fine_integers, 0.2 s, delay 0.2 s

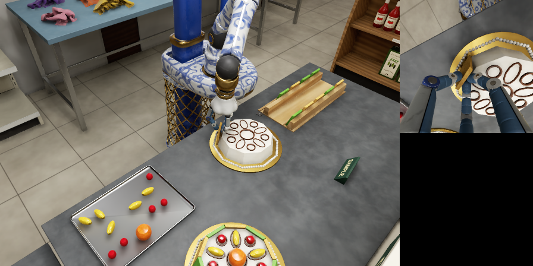R 383 -311 920, -2 -1 -100, 81 58 -2, 8, tips 0 -18 147, 7 5 146, -8 5 146. Base. Camera 931 -932 1675, -53 49 -69, 68 74 1
38267,-31134,92001,-14340,-27864,278,795,0,-1753,14664,747,496,14640,-791,512,14592,0,0,0

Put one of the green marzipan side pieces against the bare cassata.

38383,-30982,92125,-14343,-27865,280,2552,0,-2312,14664,1736,1048,14630,-1701,989,14632,6,25,0
